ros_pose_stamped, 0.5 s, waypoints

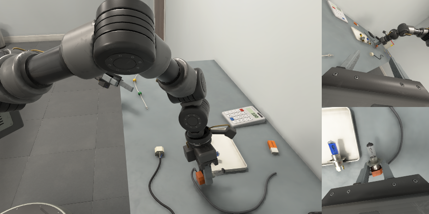R 352 -691 45, 4 -24 -97, -65 -74 15, 33. L 498 -248 135, -14 -99 -7, -80 7 59, 85. Camera -148 -883 616, 69 48 -54, 58 -82 1
right_pose: {position: {x: 0.3520, y: -0.6910, z: 0.0454}, orientation: {x: 0.932, y: -0.342, z: 0.061, w: 0.104}}
right_gripper: {position: 0.0329}
left_pose: {position: {x: 0.4978, y: -0.2478, z: 0.1346}, orientation: {x: 0.629, y: -0.374, z: 0.263, w: 0.629}}
left_gripper: {position: 0.0850}

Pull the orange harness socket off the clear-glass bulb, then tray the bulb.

right_pose: {position: {x: 0.3214, y: -0.6309, z: 0.0755}, orientation: {x: 0.880, y: -0.471, z: 0.062, w: 0.031}}
right_gripper: {position: 0.0270}
left_pose: {position: {x: 0.4973, y: -0.2472, z: 0.1350}, orientation: {x: 0.628, y: -0.374, z: 0.264, w: 0.629}}
